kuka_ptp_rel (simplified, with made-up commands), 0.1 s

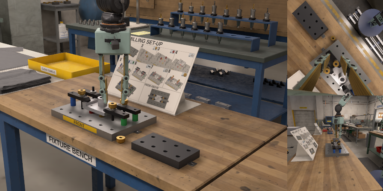R joints 7 38 103 0 38 130, 790 -91 988, 0 0 -100, -68 74 0, 49. Torso joints 159. Camera -124 -1056 1436, 70 63 -32, 67 -74 1

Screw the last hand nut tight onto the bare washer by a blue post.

PTP_REL {A1 0.68, A2 -0.50, A3 0.93, A4 0.41, A5 -0.75, A6 -4.95}
